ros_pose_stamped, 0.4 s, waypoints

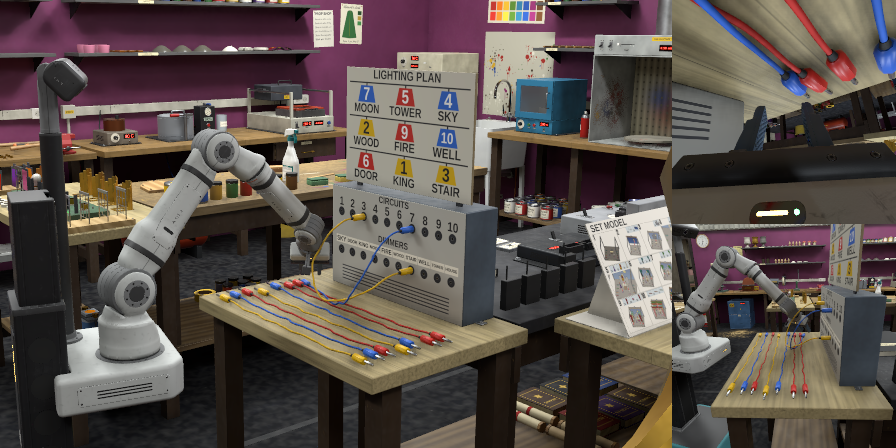R 644 252 900, 28 63 -72, -91 41 0, 39. Base. Camera -300 -2013 1587, 40 89 -22, 91 -41 0
pose: {position: {x: 0.6435, y: 0.2522, z: 0.8998}, orientation: {x: -0.504, y: 0.779, z: 0.203, w: 0.312}}
gripper: {position: 0.0393}
base: {forward: 0.0000, left: 0.0000, turn_left: 0.000}

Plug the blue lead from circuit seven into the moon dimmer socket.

pose: {position: {x: 0.6430, y: 0.2526, z: 0.8819}, orientation: {x: -0.489, y: 0.785, z: 0.202, w: 0.322}}
base: {forward: 0.0002, left: 0.0000, turn_left: 0.000}
